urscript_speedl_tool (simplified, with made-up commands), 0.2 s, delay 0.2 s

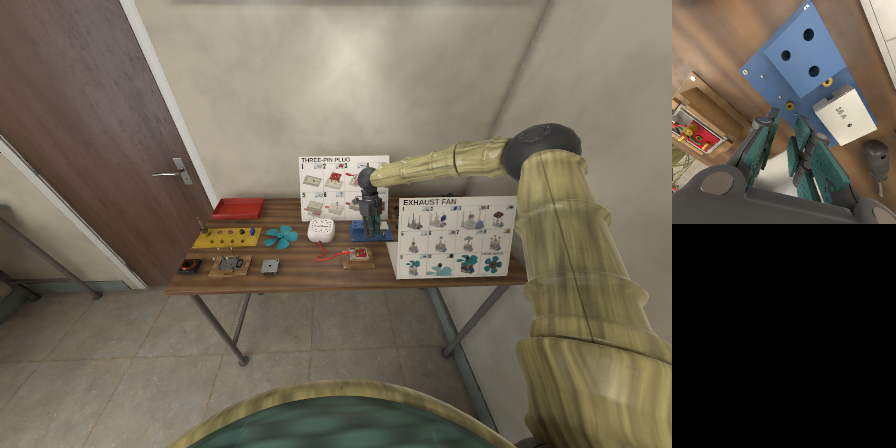R 153 649 703, 13 98 -17, 81 -1 59, 21. Camera 709, 0 66 75, 100 0 0

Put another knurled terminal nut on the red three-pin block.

speedl(in_tool([0.006, 0.002, 0.040, 0.00, 0.00, 0.00]), a=5)
rq_move(207)
